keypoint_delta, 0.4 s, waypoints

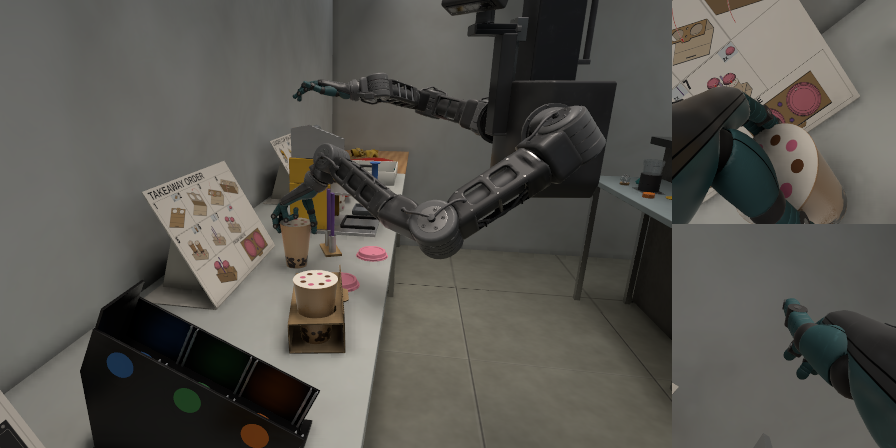R -83 71 1446, -71 71 3, -70 -71 3, 0, tips 54 105 72, 21 103 125, 0 88 123, -14 103 122. L -107 379 1180, 1 100 0, 98 -1 -21, 81, tips 15 2 125, 24 -96 126, 6 -93 125, -10 -40 58. Camera 1246, 0 30 96, 100 0 0

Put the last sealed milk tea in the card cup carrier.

R500500500t501500501i500501500m500500500r501500500 L531421376486500507513499495t500477502i499510502m500513499r500498497
